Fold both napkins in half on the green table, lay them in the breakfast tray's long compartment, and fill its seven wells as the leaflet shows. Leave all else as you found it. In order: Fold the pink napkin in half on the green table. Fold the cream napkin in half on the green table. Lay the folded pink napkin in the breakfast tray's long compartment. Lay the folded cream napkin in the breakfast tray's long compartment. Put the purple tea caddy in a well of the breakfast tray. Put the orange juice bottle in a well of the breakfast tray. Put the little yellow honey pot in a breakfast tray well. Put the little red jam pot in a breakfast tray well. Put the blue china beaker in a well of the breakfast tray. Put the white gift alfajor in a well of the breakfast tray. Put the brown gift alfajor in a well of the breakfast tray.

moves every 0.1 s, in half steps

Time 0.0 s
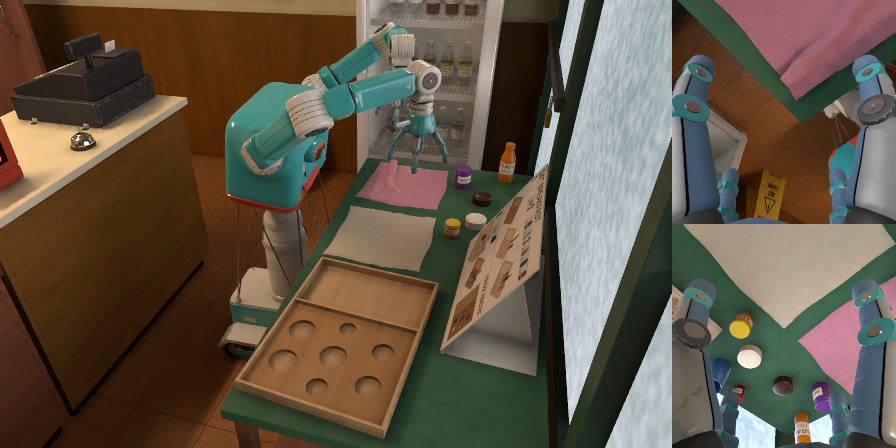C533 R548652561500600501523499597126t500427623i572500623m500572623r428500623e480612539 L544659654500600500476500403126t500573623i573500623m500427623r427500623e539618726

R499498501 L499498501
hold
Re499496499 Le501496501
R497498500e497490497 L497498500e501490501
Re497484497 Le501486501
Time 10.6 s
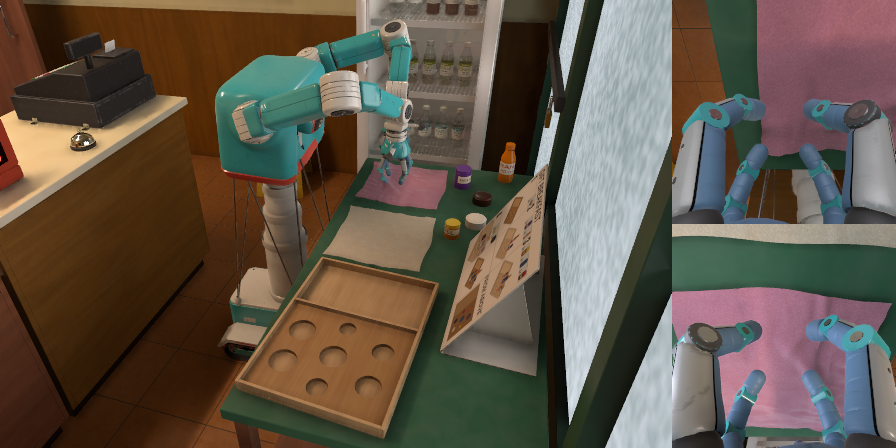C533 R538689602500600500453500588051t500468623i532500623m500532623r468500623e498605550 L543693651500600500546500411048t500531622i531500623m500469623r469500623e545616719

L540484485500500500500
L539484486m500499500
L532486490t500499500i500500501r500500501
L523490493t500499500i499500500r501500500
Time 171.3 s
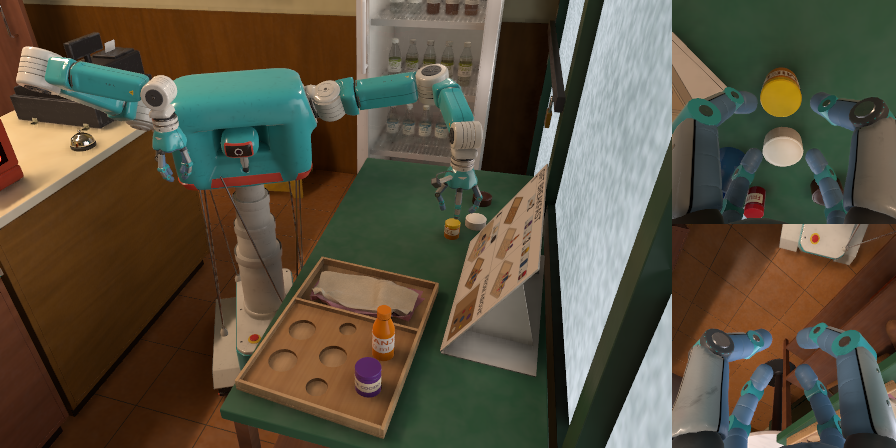C533 R392654547500600500592500461032t500478623i523500623m500523623r477500623e321588557 L575687550500600500402500522060t500537623i537500623m500463624r463500623e565625622

hold
L500498500
hold
hold
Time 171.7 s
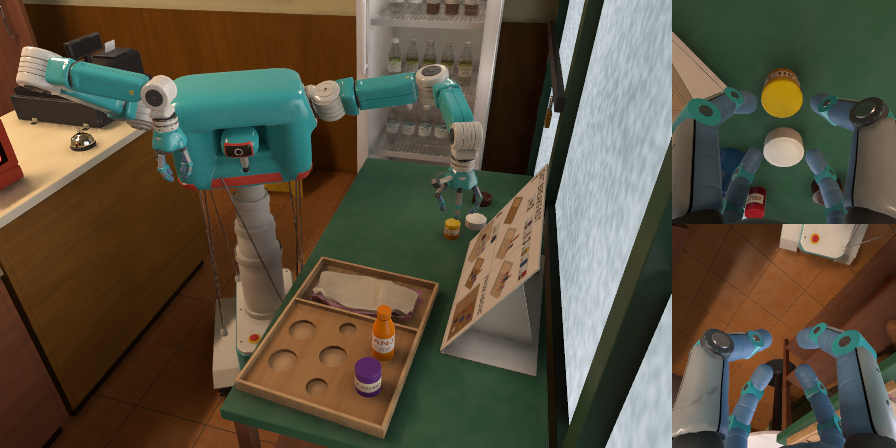C533 R392654547500600500592500461032t500478623i523500623m500523623r477500623e320588557 L575687550500600500402500522060t500537623i537500623m500463624r463500623e565625622

L496504498
L493512495
L490526495
L488536492
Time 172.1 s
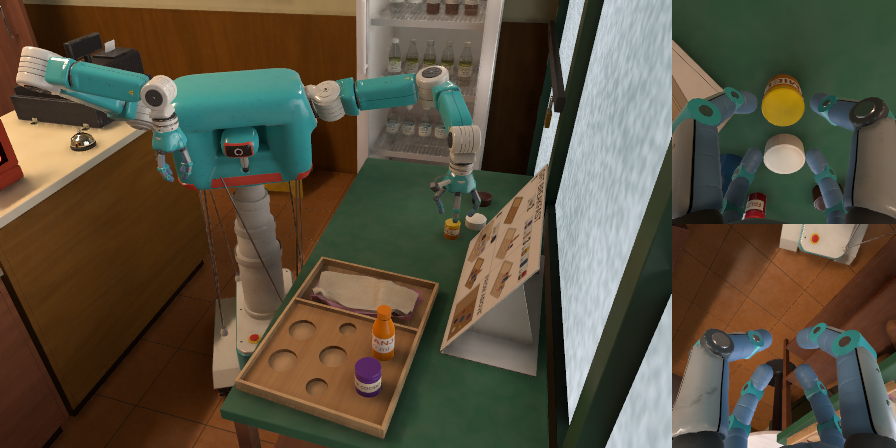C533 R392654547500600500592500461032t500478623i523500623m500523623r477500623e320588557 L574690549500600500402500522060t500537623i537500623m500463624r463500623e565626621

L490538495
L496534498
L499528501
L499520501499500499500
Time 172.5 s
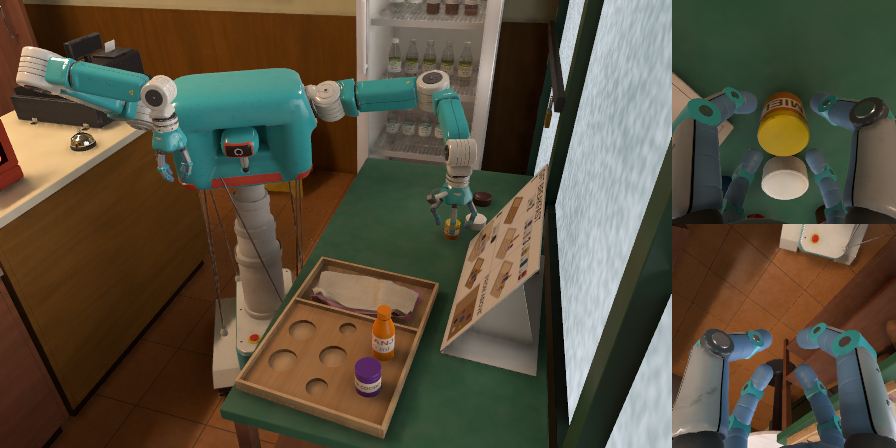C533 R392654547500600500592500461032t500478623i523500623m500523623r477500623e320588557 L573698548500600500402500522060t500537623i537500623m500463624r463500623e565629619

hold
L500500500
hold
Lt500494500i495500500m500506500r505500500
